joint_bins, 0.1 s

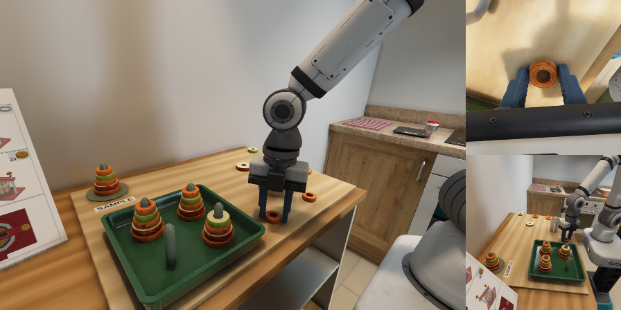R joints -28 6 136 0 38 88, 356 160 27, -1 0 -100, -87 -49 1, 37. Torso joints 457. Base. Camera 120 501 306, 69 -63 -34, -66 -75 4

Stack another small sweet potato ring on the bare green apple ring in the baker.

128 128 128 128 128 128 73 128 128 128 128
